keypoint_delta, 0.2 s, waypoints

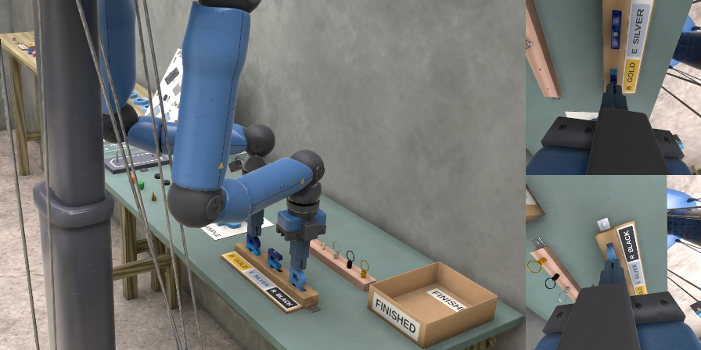R 113 778 1378, 0 100 0, -90 0 -43, 3. L 16 778 1528, 0 100 0, -91 0 -42, 3. Base. Camera 860, 2 38 92, 100 -5 0

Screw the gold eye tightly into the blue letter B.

R500500500496501497504500501 L500500500505500502497500498 B500500500
